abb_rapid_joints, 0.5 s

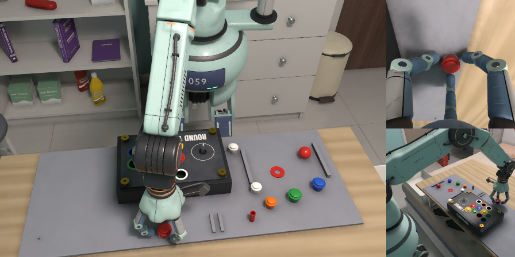R joints 11 55 70 2 47 6, 595 -123 814, 1 -1 -100, 95 -31 1, 44, tips 0 -30 146, 26 15 147, -26 15 147. Torso joints 283. Base. Camera 1059 -87 1583, -71 4 -70, 5 100 1
MoveAbsJ [11.1,54.8,70.5,1.6,47.0,5.8], vmax, fine, tool0;
g_MoveTo 44.4;
Set_thumb [0.0,-30.2,146.3];
Set_index [26.0,14.9,146.9];
Set_middle [-26.2,15.5,146.5];
Set_torso [282.8];
Set_base [0.0,0.0,0.0];

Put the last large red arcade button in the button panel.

MoveAbsJ [11.1,54.8,70.6,1.6,46.9,5.7], vmax, fine, tool0;
g_MoveTo 30.6;
Set_thumb [0.0,-23.4,146.3];
Set_index [18.1,10.2,146.0];
Set_middle [-19.8,11.7,146.6];
